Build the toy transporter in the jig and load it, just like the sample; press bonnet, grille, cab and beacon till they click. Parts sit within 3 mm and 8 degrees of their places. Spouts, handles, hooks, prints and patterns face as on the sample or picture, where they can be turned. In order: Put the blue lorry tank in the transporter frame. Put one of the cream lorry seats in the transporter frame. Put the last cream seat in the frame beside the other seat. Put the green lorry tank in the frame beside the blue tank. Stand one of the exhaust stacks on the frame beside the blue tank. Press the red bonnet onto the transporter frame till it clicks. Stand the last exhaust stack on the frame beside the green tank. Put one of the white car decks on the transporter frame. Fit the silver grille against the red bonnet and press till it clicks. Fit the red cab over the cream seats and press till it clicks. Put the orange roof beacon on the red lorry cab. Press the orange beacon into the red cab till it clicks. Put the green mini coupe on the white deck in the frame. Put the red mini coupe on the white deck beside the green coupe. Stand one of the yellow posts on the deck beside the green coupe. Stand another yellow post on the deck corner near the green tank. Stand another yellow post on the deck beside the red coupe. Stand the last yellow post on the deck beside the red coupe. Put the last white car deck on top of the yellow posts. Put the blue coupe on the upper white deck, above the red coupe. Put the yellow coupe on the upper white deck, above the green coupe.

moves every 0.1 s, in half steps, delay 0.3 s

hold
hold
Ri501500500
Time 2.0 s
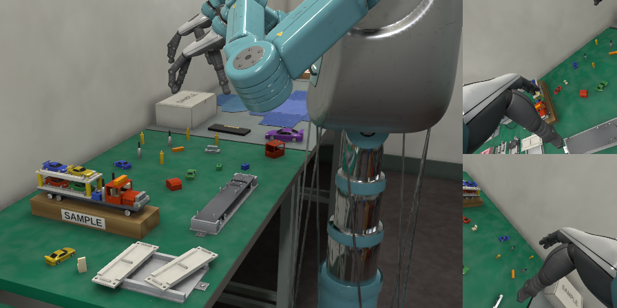C521 R471569628500600500402500520096t515488623i524605624m506606625e551551658 L483568537500600500598500480096t515512623i521394624m504394625e512545463

Ri502500500m501500500
Rm502500500
Rm502500500
hold
Ri501500500
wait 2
Lm500502500
Li498500500m500519499
Li496500500m500544485
Li495500500m501554462
Lm502540457
Li498500500m502517470
hold
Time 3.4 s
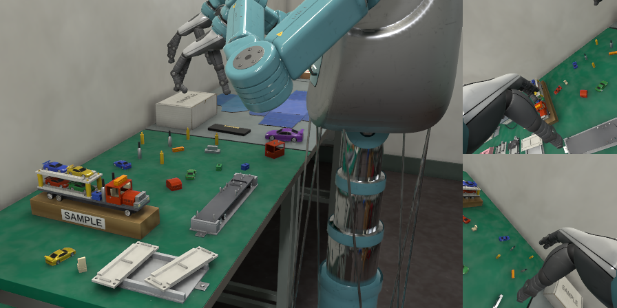C521 R471569628500600500402500520096t515488623i524605624m506606625e551551658 L483568537500600500598500480085t515512623i518395624m504429617e512545463

Lm500501494
Lm500500495
B500503506
B499512521
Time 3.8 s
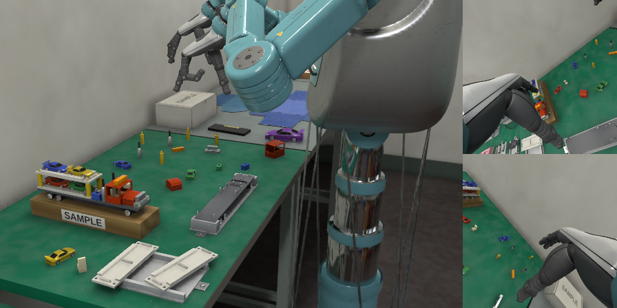C521 R471569628500600500402500520096t515488623i524605624m506606625e551551658 L483568537500600500598500480071t515512623i516395624m506457579e512545463

B498522539
B498528550
B498528551
B498523541
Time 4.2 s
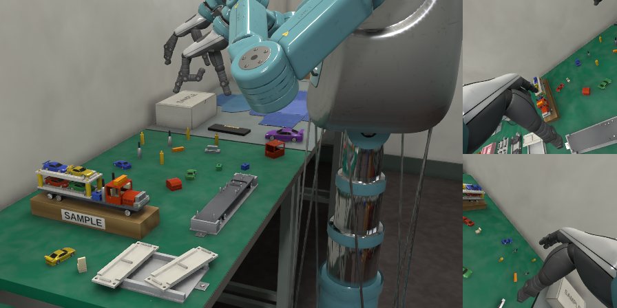C521 R468569621500600500401500516096t515488623i524605624m506606625e548551655 L484568531500600500599500484072t515512623i516394624m506456574e514545459

B499513522
hold
hold
hold
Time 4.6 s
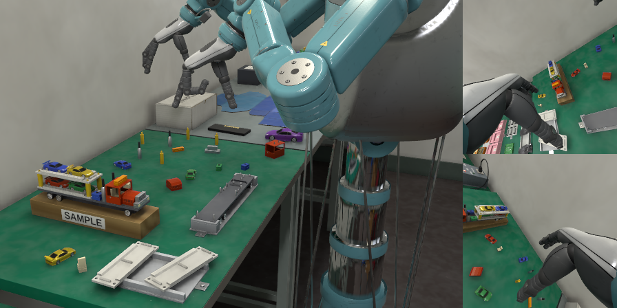C521 R459569591500600501400500502096t515488623i524605624m506606625e533551637 L487568504500600500600500498072t515512623i515394624m506456574e528545439

hold
hold
hold
hold
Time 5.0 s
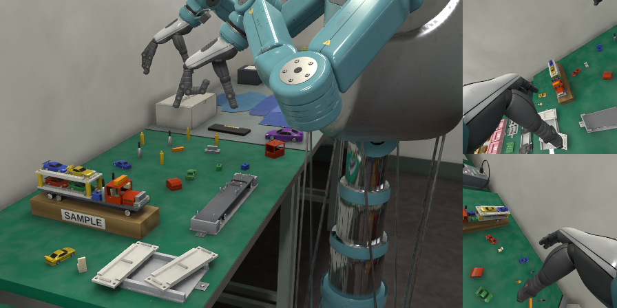C521 R459569592500600500400500502096t515488623i524605624m506606625e532551636 L487568505500600500600500498072t515512623i515394624m506456574e529545437

R504504502500492500500t500503501i500494501m500497500 L491506494500506500500t500497501i500503501
R511510502500482500500t500508501i500488501m500491500 L478514486500514500500t500491502i500508502
R521518505500466500500t500511501i500486501m500488500 L458528473500524500500t500489501i500511501
R530526509500450500500t500512500i500488500m500488500 L440542461500536500500t500488500i500513500
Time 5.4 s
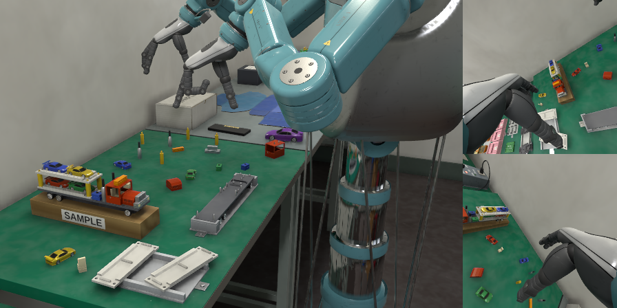C521 R459569592500600500400500502096t515488623i524605624m506606625e532551636 L487568505500600500600500497071t515512623i515395624m506456574e529545437

R541532514500438500500t500511500i500489500m500488500 L419554448500548500500t500490500i500511500
R548534514497430499500t500512500i500489500m500488500 L406560438500554500500t500489500i500512500
R548536514497428499500t500513500i500489500m500488500 L397562432500556500500t500488500i500513500
R546538515500428500500t500512500i500488500m500488500 L394560432501554502500t500489500i500512500
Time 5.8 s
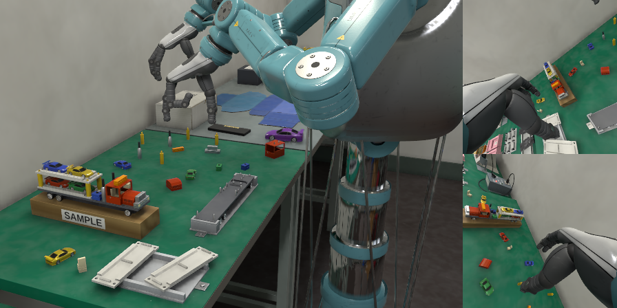C521 R464573593500600501404500474074t515501624i524588626m506592625e537551642 L477575499501600499597499477051t516499625i516409625m506457574e533542430

R545536513500432500500t500510500i500489500m500488500 L399556435502552503500t500490500i500512500
R542532513500436500500t500510500i500494500m500489500 L407554440501548502500t500491500i500512500
R541530514500440500500t500508500i500496500m500495500 L419548448501544502500t500491500i500505500
R539532512499442498500t500503500m500497500 L433542458499538503500t500490500i500505500
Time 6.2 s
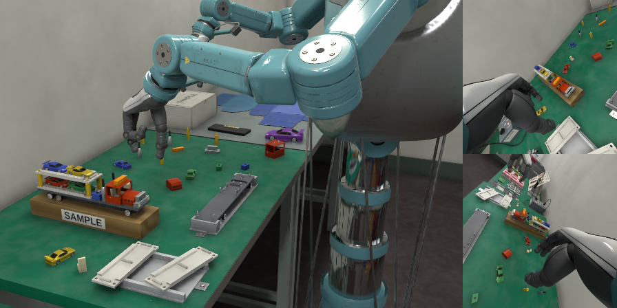C521 R474581596500600500429500429044t515516624i524573626m506577625e547548653 L456588485501600499581499441030t515485625i516425625m506457574e533537427

R541532511499440498500t500499500 L445538465498532501500t500497499i500505499
R544534512500434500500t500504499i500497499m500496499 L459528472498526501500t501488497i502517496m500500498
R548536514500430500500t500502500i500500499m500499500 L473520482498518501500t500497500i500502500m500500501
R549538513500428500500t500502500i500501500 L488510489498508501500t500492498i500505498m500500499
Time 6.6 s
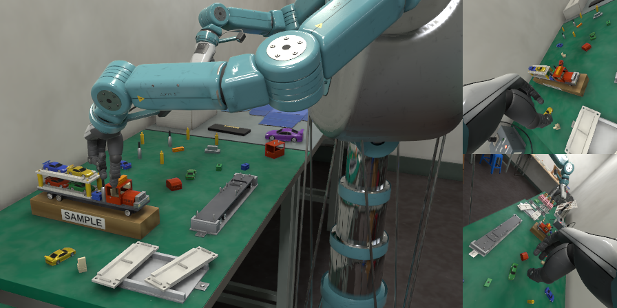C521 R482588598500600500465500406030t515524625i524568626m506569625e550545656 L440597475500600500560500420014t515474625i516433626m506457574e522538437

R548536514500428500500 Lt499503501i498493502m500500501
R544534512500432500500 Lt499502501
R536530510501442502500
R523522506500458500500 Li500498500
